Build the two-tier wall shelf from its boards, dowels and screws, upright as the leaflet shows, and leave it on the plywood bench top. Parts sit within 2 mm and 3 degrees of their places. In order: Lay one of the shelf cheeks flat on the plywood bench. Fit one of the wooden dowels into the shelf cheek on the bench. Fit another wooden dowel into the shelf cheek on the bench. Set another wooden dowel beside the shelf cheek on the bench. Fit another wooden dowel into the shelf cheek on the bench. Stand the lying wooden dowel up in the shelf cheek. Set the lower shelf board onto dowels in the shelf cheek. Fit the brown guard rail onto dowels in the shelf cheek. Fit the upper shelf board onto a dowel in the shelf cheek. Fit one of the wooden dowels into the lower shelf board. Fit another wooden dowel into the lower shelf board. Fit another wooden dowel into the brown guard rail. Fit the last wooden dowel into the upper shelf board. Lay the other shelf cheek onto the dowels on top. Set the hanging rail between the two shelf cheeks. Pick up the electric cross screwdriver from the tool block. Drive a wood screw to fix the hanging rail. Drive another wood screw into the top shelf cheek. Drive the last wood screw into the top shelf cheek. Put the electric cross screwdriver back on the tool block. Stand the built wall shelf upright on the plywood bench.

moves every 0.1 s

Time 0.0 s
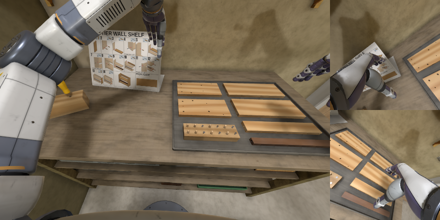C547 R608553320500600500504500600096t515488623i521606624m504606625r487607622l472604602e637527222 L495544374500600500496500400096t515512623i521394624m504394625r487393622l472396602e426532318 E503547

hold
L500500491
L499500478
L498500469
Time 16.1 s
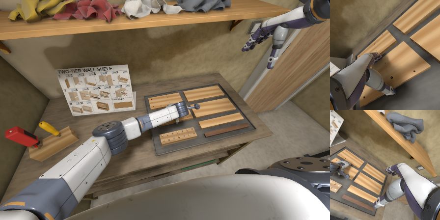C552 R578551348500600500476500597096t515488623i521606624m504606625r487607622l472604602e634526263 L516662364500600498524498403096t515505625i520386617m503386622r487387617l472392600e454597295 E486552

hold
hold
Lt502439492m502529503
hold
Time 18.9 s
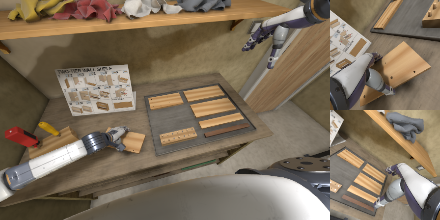C552 R578551348500600500476500597096t515488623i521606624m504606625r487607622l472604602e634526262 L441662319500600497476497403096t515505625i521386617m504386622r488386617l472392600e373592244 E486552

L500509500
L500505499500500501500
hold
Lt500442493m502533502
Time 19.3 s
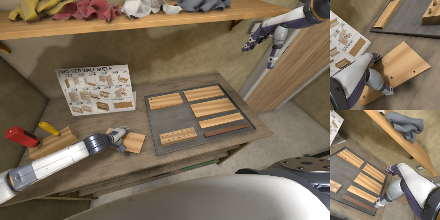C552 R578551348500600500476500597096t515488623i521606624m504606625r487607622l472604602e634526263 L441663319499600499476499403096t514505625i521386617m503386622r487386617l472392600e373593244 E486552

hold
L500505499t499456499i500519505m501524503r500508503
Lt499485502i500506502m500508502r500502501l500499500
Lt500501499i500499499m500499499r500499499l500499499
Lt500503499i500496498m500497498r500497498l500497498
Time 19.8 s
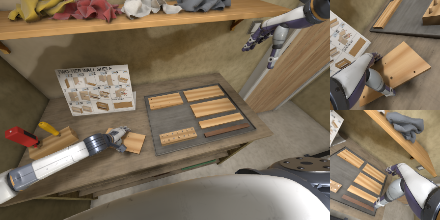C552 R578551348500600500476500597096t515488623i521606624m504606625r487607622l472604602e634526263 L441663319499600499476499403096t514507624i521385616m503385621r487385617l472392599e373593244 E486552

Lt500504498i500495496m500495497r500495496l500495496
Lt500517492i500488492m500488490r500489492l499489490
Lt500525485m501488489r500492494l499492493
Lt500525482i500493496m501494494
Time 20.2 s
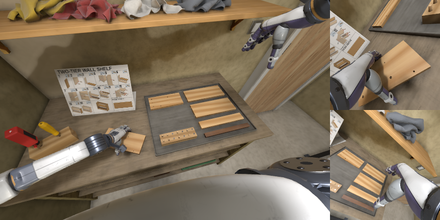C552 R578551348500600500476500597096t515488623i521606624m504606625r487607622l472604602e634526262 L441664319499600498476497403096t514529614i521373609m504373611r487376610l472383592e374593244 E486552

L500500500t500509492i500501501m501500500l499495495
Lt500499501i500504504
Lm500502502
Lt501497503
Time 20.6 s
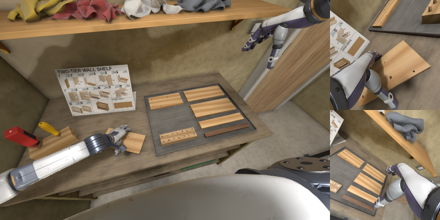C552 R578551348500600500476500597096t515488623i521606624m504606625r487607622l472604602e634526262 L441664319499600497476497403096t515531611i521376612m504375613r487375609l471379589e374593244 E486552

hold
hold
L500498500
L500489500
L499476501
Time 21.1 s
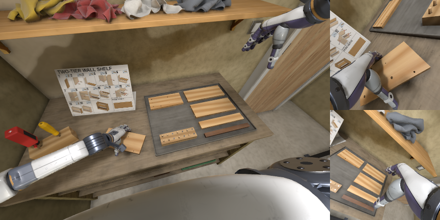C552 R578551348500600500476500597096t515488623i521606624m504606625r487607622l472604602e634526262 L441661319499600497476497403096t515531612i521376612m504376613r487375609l471379589e373592244 E486552

L496461505500501499500e490478503
L492452509499503498500
L485451517498506497500
L480455524497508496500
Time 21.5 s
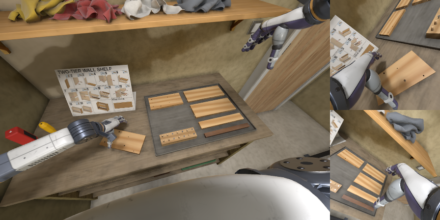C552 R578551348500600500476500597096t515488623i521606624m504606625r487607622l472604602e634526263 L437643324502600496470497405096t515531612i521376612m504376613r487375609l471379588e369582246 E486552

L476456529498509494500
L475456529501509493500
L473457527504509491500
L471458525507509490500
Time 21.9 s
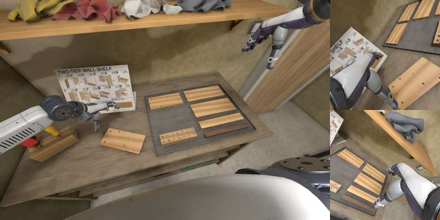C552 R578551348500600500476500597096t515488623i521606624m504606625r487607622l472604602e634526262 L426625335512599498458503409096t515531612i521376612m504376613r487375609l471379588e365572246 E486552

L471458523509509490500
L470458521511508490500
L468457518514509490500
L467458515515509490500
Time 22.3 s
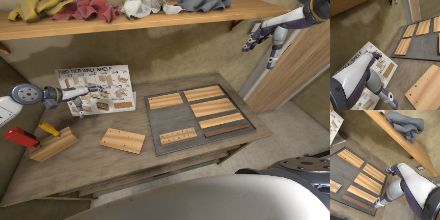C552 R578551348500600500476500597096t515488623i521606624m504606625r487607622l472604602e634526262 L414607344526596512449525418096t515531612i521376612m504376613r487375609l471379588e364569242 E486552

L467458510515509492500
L466457507516509494500
L466457502516510496500
L468459499515510497500e498495496
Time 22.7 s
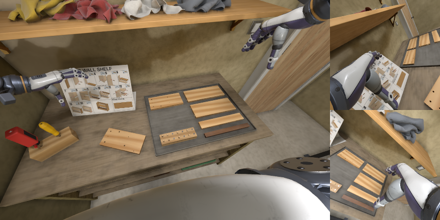C552 R578551348500600500476500597096t515488623i521606624m504606625r487607622l472604602e634526262 L400589347536589529441546433096t515531612i521376612m504376613r487375609l471379588e363569239 E486552

L473465498512508498500e499496499
L480474498509506499500e500498501
L490488499505503500500
L496496500502501500500
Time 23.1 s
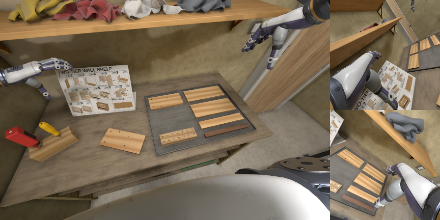C552 R578551348500600500476500597096t515488623i521606624m504606625r487607622l472604602e634526262 L393580346540584536438554443096t515531612i521376612m504376613r487375609l471379588e363568238 E486552

hold
hold
hold
B500504502
B500517508
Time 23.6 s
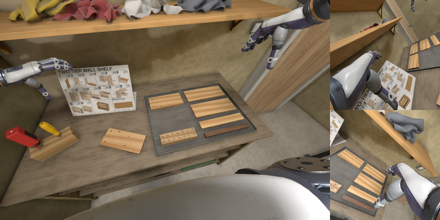C552 R578551348500600500476500597096t515488623i521606624m504606625r487607622l472604602e634526262 L393579346540584536437553443096t515531612i521376612m504376613r487375609l471379588e363568239 E486552

B500533516
B500543522
B501544522
B502535517
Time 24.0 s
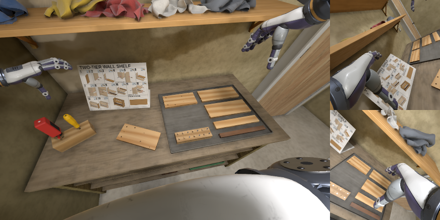C552 R578551348501600500476500597096t515488623i521606624m504606625r487607622l472604602e639526262 L394580347540584536438554443096t515531612i521376612m504376613r487375609l471379588e367568240 E486552

L504499501 B501516509
hold
hold
hold
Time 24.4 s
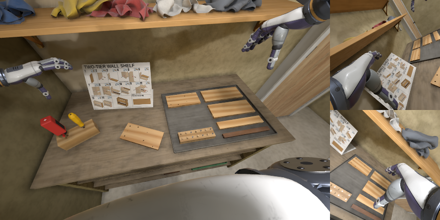C552 R578552348500600500476500597096t515488623i521606624m504606625r487607622l472604602e632526262 L393579346539585536437553443096t515531612i521376612m504376613r487375609l471379588e360568238 E486552

hold
hold
hold
hold
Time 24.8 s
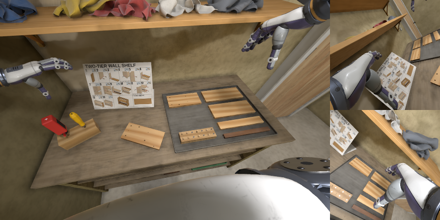C552 R578551348501600500476500597096t515488623i521606624m504606625r487607622l472604602e636526263 L394580347540584536438554443096t515531612i521376612m504376613r487375609l471379588e364568239 E486552

hold
hold
hold
hold
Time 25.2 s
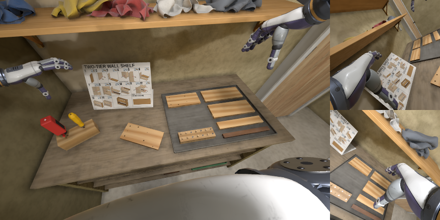C552 R578551348500600500476500597096t515488623i521606624m504606625r487607622l472604602e634526262 L393580346540584536438554443096t515531612i521376612m504376613r487375609l471379588e363568239 E486552

Ri498500500m500487500r500495501
Ri496500500m500461491r500472499l501485506
Ri495500500m501444468r501440477l505454502
Rm502455454r502442452l507437477
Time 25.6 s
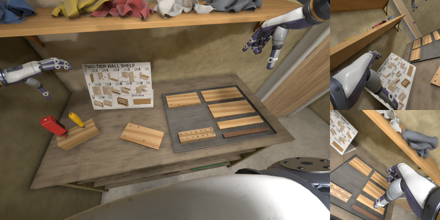C552 R578551348500600500476500597077t515488623i517605624m505555604r486557610l473570608e634526262 L393579346540584536438554443096t515531612i521376612m504376613r487375609l471379588e362568238 E486552

Ri498500500m502478461r505468448l506454454
Rr502494469l504483460
Rr500500489l501499482
Rm500500498l500502495
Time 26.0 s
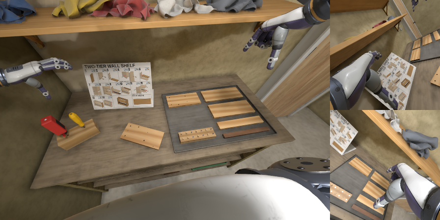C552 R578551348500600500476500597072t515488623i515605624m506543575r490540567l479538564e634526262 L393580346540584536438554443096t515531612i521376612m504376613r487375609l471379588e363568239 E486552

R501501500r500500499l500501497
R500505501500499500500l500501497
R498512503499498499500
R496522504498496498500l501500499e502514511
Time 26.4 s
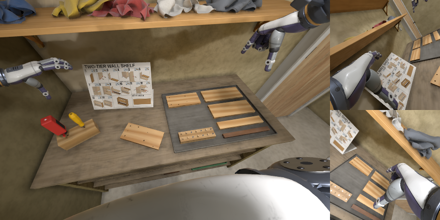C552 R577554349501600499474501596072t515488623i515606624m506544574r490540566l478539560e634527263 L393580347540584536438554443096t515531612i521376612m504376613r487375609l471379588e363568239 E486552

R494533506497494498500e504525516
R491544506497492498500e503533520
R487552506496490497500e502536522
R482558503496489497500e501543522
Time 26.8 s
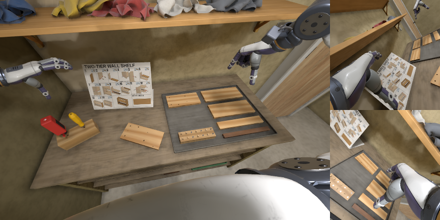C552 R573573350505600494462507592072t515488623i515606624m506544574r490540566l479539560e635539271 L393580346540584536438554443096t515531612i521376612m504376613r487375609l471379588e363568238 E486552

R476562500497487498500e498549522
R470564496498486498500e494554521
R466564491498485499500e490558518
R461560487499484500500e487558514
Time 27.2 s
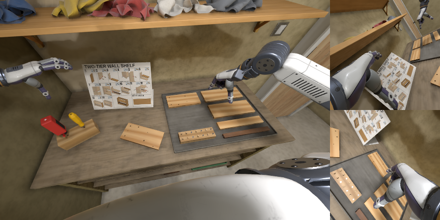C552 R561600348508599492444511582072t515488623i515606624m506544574r490540566l479539560e633561279 L393580346540584536438554443096t515531612i521376612m504376613r487375609l471379588e363568238 E486552

R457558482500484501500e483560510
R455551480501485502500e480557506
R455543478501487503500e478554502
R456535477502488503500e477549499
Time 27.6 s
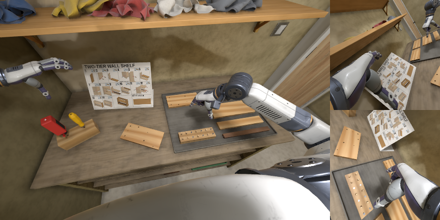C552 R542620340507600495428509569072t515488623i515606624m506544574r490540566l479539560e625585282 L393580346540584536438554443096t515531612i521376612m504376613r487375609l471379588e363568238 E486552

R458529477503489504500e476545496
R462522479503491504500e478538494
R468515481502492504500e480531494
R476510485502494503500e484523494
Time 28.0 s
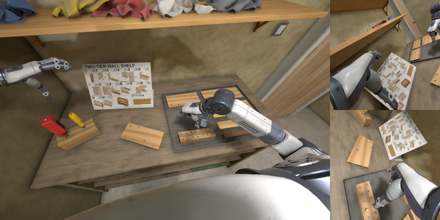C552 R527628331502600499419502559072t515488623i515606624m506544574r490540566l479539560e616602280 L393580346540584536438554443096t515531612i521376612m504376613r487375609l471379588e363568239 E486552

R482507489502496503500e489517494
R490503494e494509497
hold
R500500500
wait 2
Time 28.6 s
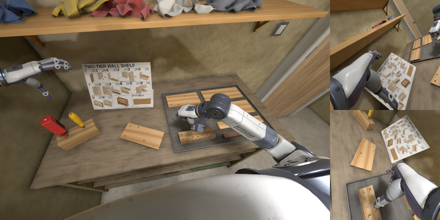C552 R524629329500600500418500557072t515488623i515606624m506544574r490540566l479539560e613606279 L393579346540584536438554443096t515531612i521376612m504376613r487375609l471379588e363568239 E486552

R500520495497498500500t500511501i500489501
R500539489496498500500
R502544482498499500500t500513500i500487499
R504535480502501500500t500510496i500487488
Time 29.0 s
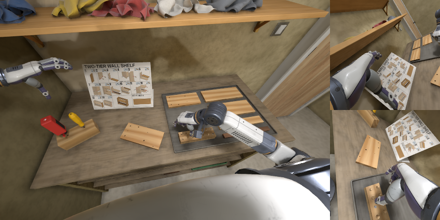C552 R524642325500600497417502556054t515500624i515593625m506544574r490540566l479539560e614608273 L393580346540584536438554443096t515531612i521376612m504376613r487375609l471379588e363568238 E486552

R504529485503502500500t500511490i500485483
R502525492t501512484i501489486
R500516498501500500500t501510486i501490493
R500507501t501512492i501490499
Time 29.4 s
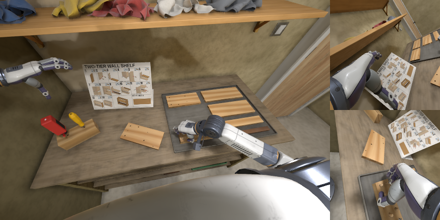C552 R525652321500600500418500557029t517515609i516575608m506544574r490540566l479539560e615609266 L393579347540584536438554443096t515531612i521376612m504376613r487375609l471379588e363568239 E486552

Rt500510497i501489500
Rt501512499i501495500
Rt500504500i500499499
Rt500504498i501492496m500500498r500500498l500500498
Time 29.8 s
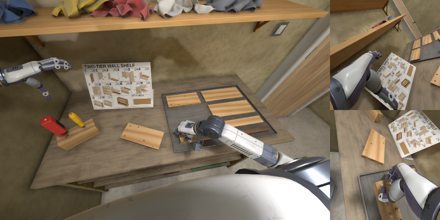C552 R525652321500600500418500557013t517527607i517567608m506544574r490540566l479539560e615609265 L393579346540584536438554443096t515531612i521376612m504376613r487375609l471379588e363568239 E486552

Rt500499500i500498500m499500500r499500500l500499500
Rt501501500i500499501m500500501
Rt501504499i501496500m500500501r500500501l500499500
R500502500t500502500i500501500l500501500
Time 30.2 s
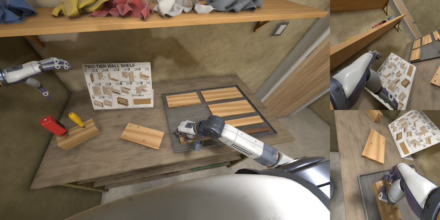C552 R525652321500600500418500557009t518529606i518563607m506543574r490540566l479539560e615609265 L393580346540584536438554443096t515531612i521376612m504376613r487375609l471379588e363568238 E486552

R500506500l500501500
R500509499i499503501
R500510499
R500510500
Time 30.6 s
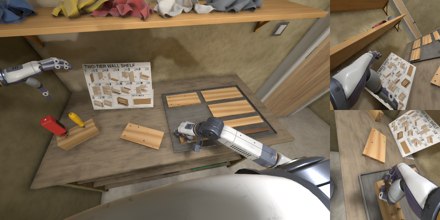C552 R525655321500600500418500557009t517530606i518564608m506543574r490540566l478539560e615609264 L393579346540584536438554443096t515531612i521376612m504376613r487375609l471379588e363568239 E486552

R500510500
R500507500
hold
hold
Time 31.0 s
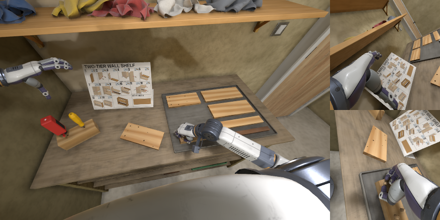C552 R525658321500600500418500557009t517530606i518564608m506543574r490540566l478539560e614610264 L393579346540584536438554443096t515531612i521376612m504376613r487375609l471379588e363568239 E486552

R500500500
hold
Rt500505500i500495500
hold
Ri500495500
Ri501495500
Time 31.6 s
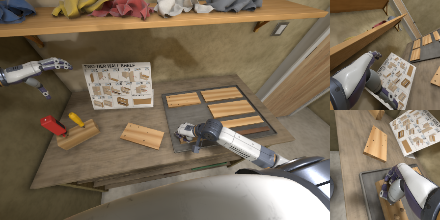C552 R525658321500600500418500557002t517534606i518559608m506543574r490540566l478539560e614610264 L393579346540584536438554443096t515531612i521376612m504376613r487375609l471379588e363568239 E486552

Rt500501500i501495500
Rt500501500i501495500
Rt500502500i500495499
Rt500499500i500499499
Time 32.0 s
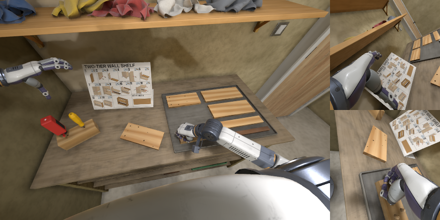C552 R525658321500600500418500557000t517535607i519555608m506543574r490540566l478539560e614610264 L393579346540584536438554443096t515531612i521376612m504376613r487375609l471379588e363568239 E486552

Rt501502498i501498498m500500498r500500498l500500498
Rm500500497r500500497
Rt500504498i500497498m500500497r500500497l501500497
R500497500t500503499m500500497r500500497
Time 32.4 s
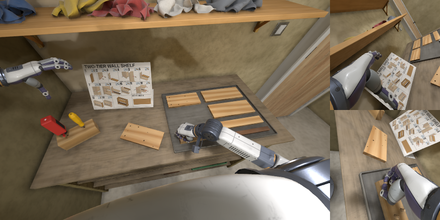C552 R525658321500600500418500557000t517536605i519555607m506543571r490540563l479539557e614610264 L393579346540584536438554443096t515531612i521376612m504376613r487375609l471379588e363568239 E486552

R500493500i500496499m500500497r500500497l501501498
R500489500m500500497r500500497l500500498
R500487500m500500497r500500497l500500498
R500485500m500500497l500500498
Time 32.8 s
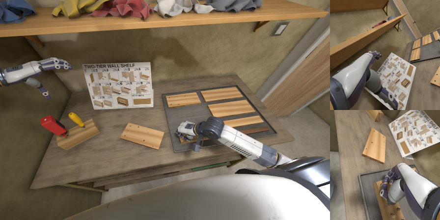C552 R525653321500600500418500557000t517535606i519554608m506544567r490540560l479540554e615609265 L393579346540584536438554443096t515531612i521376612m504376613r487375609l471379588e363568239 E486552

R500482500r500501498l500501498
R498479500m500501498
R494479503499500501500
R479485510496497501500r499501499l500501499
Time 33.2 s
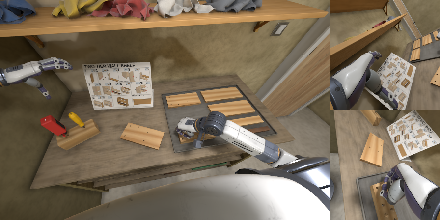C552 R523645322499600499418500557000t517535606i519554608m506544565r490541558l478541553e615608268 L393579347540584536438554443096t515531612i521376612m504376613r487375609l471379588e363568239 E486552

R464492516493495501500e462524534
R455498520492494501500
R452502520493494501500
R453503519495496501500
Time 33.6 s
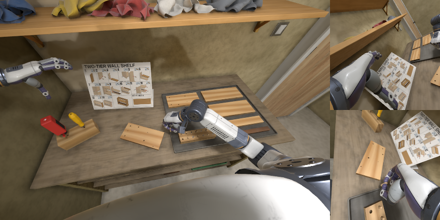C552 R505645329499599488413505549000t517535606i519554608m506545565r490542558l478542552e598617282 L393580346540584536438554443096t515531612i521376612m504376613r487375609l471379588e363568238 E486552

R454503517497497501500
R453503516
R453504516
R452504515502501500500
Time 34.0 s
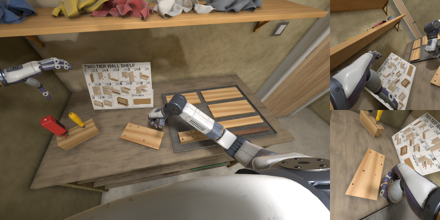C552 R485646336499599486412506548000t517535606i519554608m506545565r490542558l478542552e578621293 L393579346540584536438554443096t515531612i521376612m504376613r487375609l471379588e363568239 E486552

R452505514504501499500
R452505512505501500500
R452506511506502501500
R453507510507502502500
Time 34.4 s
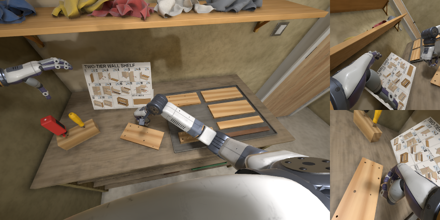C552 R465649341499600493413502550000t517535606i519554608m506545565r490542558l478542552e560622298 L393579346540584536438554443096t515531612i521376612m504376613r487375609l471379588e363568239 E486552

R455508509508501502500
R460509507507500502500
R466509506507500503500
R475509505505501503500
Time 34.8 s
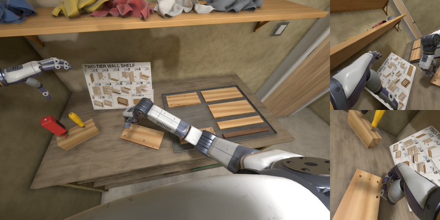C552 R449652344496600502413495550000t517535606i519554608m506545565r490542558l478542552e547621299 L393580346540584536438554443096t515531612i521376612m504376613r487375609l471379588e363568239 E486552

R483510503504501502500
R491513502
R497515501
R499510500
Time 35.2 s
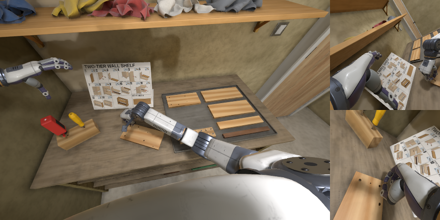C552 R445657345495600505414493550000t517535606i519554608m506545565r490542558l478542552e543622297 L393579346540584536438554443096t515531612i521376612m504376613r487375609l471379588e363568239 E486552

R500504500
hold
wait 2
R500503500501500501500
R500506499502500502500
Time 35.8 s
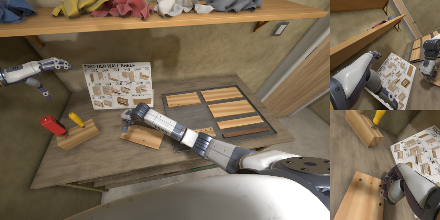C552 R445658345494600505414492550000t517535606i519554608m506545565r490542558l478542552e543622297 L393580346540584536438554443096t515531612i521376612m504376613r487375609l471379588e363568238 E486552

R500508499
R500507499501500501500
R500505500
hold
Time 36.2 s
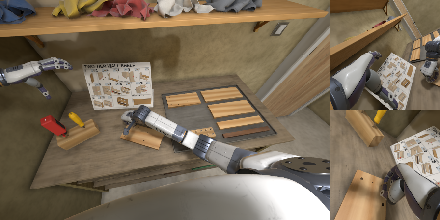C552 R445660345492599507414490550000t517535606i519554608m506545565r490542558l478542552e544623295 L393579346540584536438554443096t515531612i521376612m504376613r487375609l471379588e363568239 E486552

hold
Rt500502500i500498499
Rt500501500i500499500
Rt500498500i500502500
Rt500495500i499505500
Rt500491501i499511499m500500502r500500502l500500502
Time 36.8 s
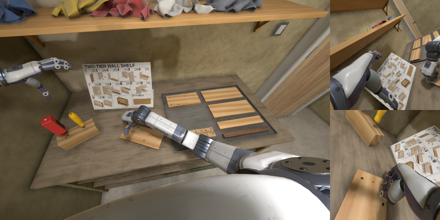C552 R445661345493599507414490550004t517532606i518557608m506545565r490542558l478542552e544623295 L393580346540584536438554443096t515531612i521376612m504376613r487375609l471379588e363568239 E486552

Rt500495501m500501504r501498503l501498503
Rt500499500i499505500m500500506r500499506l500499502
Rm500500505l501498503
R500494500m500499505r500500504l501498503
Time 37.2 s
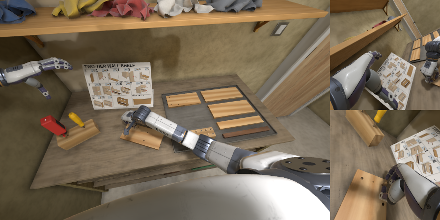C552 R445661345493599507414490550010t517529606i517565608m506544571r490540564l479539556e544623295 L393579346540584536438554443096t515531612i521376612m504376613r487375609l471379588e363568239 E486552

R500484500t500501500i500499500m500500502
R507474499m500500502r500500502l500500502
R519469498499501500500m500500501
R534473496498502500500
